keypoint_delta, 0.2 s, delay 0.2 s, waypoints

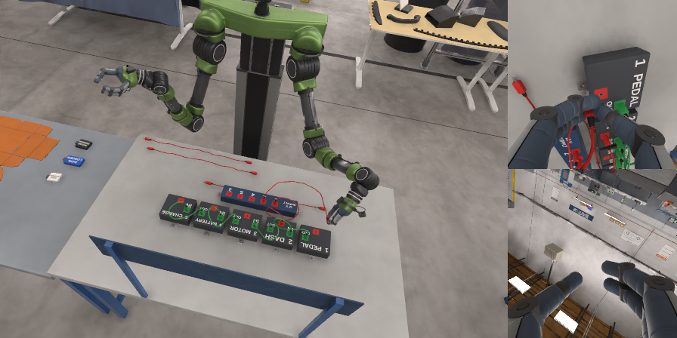R -496 684 910, -50 -22 -83, 70 47 -55, 23, tips 0 -21 145, 12 19 146, -12 20 147. L 416 1083 618, -33 94 -8, -40 -22 -89, 0, tips 0 9 145, 12 0 143, -12 -14 148. Base. Camera 1203, 6 78 63, 100 -8 0

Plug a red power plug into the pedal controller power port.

R500500500503502497496498502t500500500i500499500m500500500 L510520462436467534433464536t500492497i500501500m500516493 B500500500
